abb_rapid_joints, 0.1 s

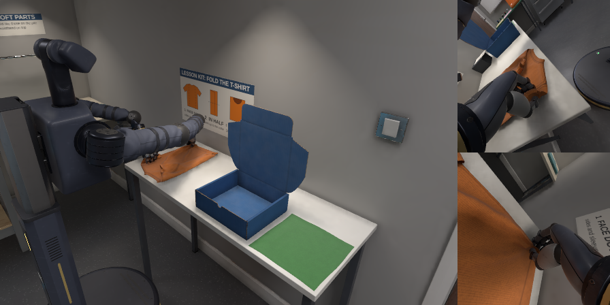R joints 77 -9 -89 30 108 -46 -70, 680 132 834, 31 2 -95, 0 100 3, 0, tips 17 47 117, 21 61 123, 4 63 122, -13 67 122, -27 68 110. L joints 65 61 -83 113 105 -53 -54, 409 159 833, 0 -6 -100, 6 100 -6, 3, tips 17 -46 117, 21 -62 123, 4 -65 123, -13 -68 121, -28 -70 109. Torso joints 645. Base. Camera -269 -1077 1549, 64 63 -44, 70 -71 1
T_ROB_R: MoveAbsJ [77.3,-8.7,-88.7,29.8,107.9,-45.9,-69.6], vmax, fine, tool0;
T_ROB_R: g_MoveTo 0.0;
T_ROB_R: Set_thumb [16.9,47.2,116.9];
T_ROB_R: Set_index [20.8,61.3,122.8];
T_ROB_R: Set_middle [4.1,62.9,122.5];
T_ROB_R: Set_ring [-12.8,66.6,122.0];
T_ROB_R: Set_little [-27.3,68.3,109.6];
T_ROB_L: MoveAbsJ [65.2,61.3,-82.6,113.5,105.1,-53.3,-53.6], vmax, fine, tool0;
T_ROB_L: g_MoveTo 2.8;
T_ROB_L: Set_thumb [16.5,-45.9,117.3];
T_ROB_L: Set_index [20.8,-62.4,123.3];
T_ROB_L: Set_middle [4.1,-65.1,123.0];
T_ROB_L: Set_ring [-12.8,-68.1,121.4];
T_ROB_L: Set_little [-27.7,-70.2,109.5];
Set_torso [645.0];
Set_base [0.0,0.0,0.0];

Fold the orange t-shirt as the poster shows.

T_ROB_R: MoveAbsJ [77.0,-8.7,-88.6,29.3,107.9,-46.1,-70.2], vmax, fine, tool0;
T_ROB_R: Set_thumb [18.0,57.5,113.1];
T_ROB_R: Set_index [20.7,50.0,120.6];
T_ROB_R: Set_middle [4.1,57.6,122.5];
T_ROB_R: Set_ring [-12.8,61.5,122.0];
T_ROB_R: Set_little [-27.4,63.3,109.6];
T_ROB_L: MoveAbsJ [64.9,60.9,-82.7,113.1,104.9,-53.1,-53.6], vmax, fine, tool0;
T_ROB_L: g_MoveTo 0.0;
T_ROB_L: Set_thumb [18.0,-54.2,114.7];
T_ROB_L: Set_index [20.5,-51.8,120.4];
T_ROB_L: Set_middle [4.1,-59.7,122.1];
T_ROB_L: Set_ring [-12.8,-61.5,121.4];
T_ROB_L: Set_little [-27.7,-63.6,109.5];
Set_base [0.1,0.0,0.0];
